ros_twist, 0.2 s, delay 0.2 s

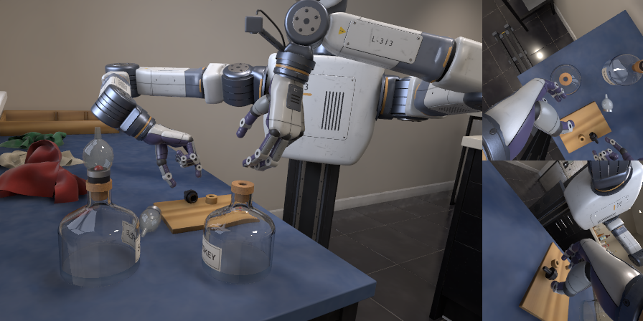R 309 -277 873, 3 39 -92, -73 64 25, 33, tips 15 14 125, 15 80 125, 6 43 74, -9 40 66, -21 39 60. L 451 -100 995, -30 -62 -73, -59 -48 65, 50, tips 15 -14 124, 24 -79 126, 6 -79 125, -10 -40 66, -21 -39 60. Base. Camera 1057 40 1126, -94 -23 -25, -26 96 7

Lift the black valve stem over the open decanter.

right_twist: {linear: {x: -0.001, y: 0.031, z: -0.067}, angular: {x: 0.00, y: 0.00, z: 0.00}}
right_gripper: {position: 0.025}
right_thumb: {thumb_x: 0.000, thumb_y: 0.005, thumb_z: 0.000}
right_index: {index_x: 0.000, index_y: -0.005, index_z: 0.000}
right_middle: {middle_x: 0.000, middle_y: 0.000, middle_z: 0.000}
right_ring: {ring_x: 0.000, ring_y: 0.000, ring_z: 0.000}
right_little: {little_x: 0.000, little_y: 0.000, little_z: 0.000}
left_twist: {linear: {x: 0.000, y: 0.000, z: 0.000}, angular: {x: 0.00, y: 0.00, z: 0.00}}
left_gripper: {position: 0.050}
left_thumb: {thumb_x: 0.000, thumb_y: 0.000, thumb_z: 0.000}
left_index: {index_x: 0.000, index_y: 0.000, index_z: 0.000}
left_middle: {middle_x: 0.000, middle_y: 0.000, middle_z: 0.000}
left_ring: {ring_x: 0.000, ring_y: 0.000, ring_z: 0.000}
left_little: {little_x: 0.000, little_y: 0.000, little_z: 0.000}
cmd_vel: {linear: {x: 0.000, y: 0.000}, angular: {z: 0.00}}
